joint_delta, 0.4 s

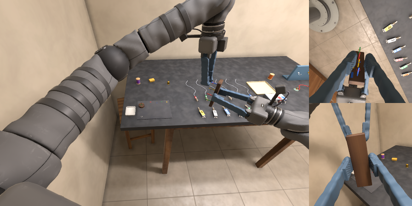R joints 54 53 -64 102 -29 34 -100, 573 -65 273, 28 96 1, 96 -28 0, 32. L joints 90 8 -62 67 140 -141 8, 589 -11 318, -5 -15 -99, 96 -27 0, 16. Camera 98 27 631, 68 24 -69, 33 -94 0

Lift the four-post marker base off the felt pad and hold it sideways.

R501500500500500500501489 L502486498496494508505500
